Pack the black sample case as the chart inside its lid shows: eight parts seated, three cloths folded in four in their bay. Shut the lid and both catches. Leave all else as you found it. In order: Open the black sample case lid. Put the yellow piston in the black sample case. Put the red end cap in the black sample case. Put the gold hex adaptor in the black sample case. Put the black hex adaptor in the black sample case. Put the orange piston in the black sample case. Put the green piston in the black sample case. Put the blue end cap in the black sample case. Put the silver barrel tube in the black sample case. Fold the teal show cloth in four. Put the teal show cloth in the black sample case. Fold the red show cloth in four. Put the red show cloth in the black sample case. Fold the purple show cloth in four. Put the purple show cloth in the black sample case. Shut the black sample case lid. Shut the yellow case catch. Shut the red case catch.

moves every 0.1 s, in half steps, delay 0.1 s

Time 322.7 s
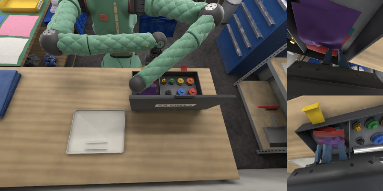C566 R522680369494595469600507502020e400623376 L505693359508587548401510498019e591608414

R474472526512500495500 L502464469467502502500e509482517
R483480518 L502466469469504503500e509486517
R490486510504502497500 L504468468469504503500e514492517
R496494507503500499500 L505470466468502505500e515496518
L505470466468502505500
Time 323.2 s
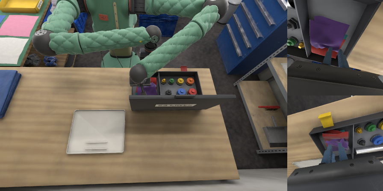C566 R517674375497597477600503502020e393624376 L506685350507597522400508498019e594602420

L503472465468502505500
L503472465469500506500
L502476471474500506500
L504480477479500504500e511504509
L503486483485502503500e507504504
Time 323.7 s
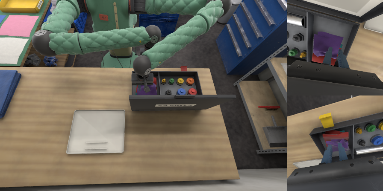C566 R517674375497597477600503502020e393624376 L508678341502600496400502498019e600601426

L500490491490502501500e503506499
L499494497e500508496
Le498510492
hold
hold
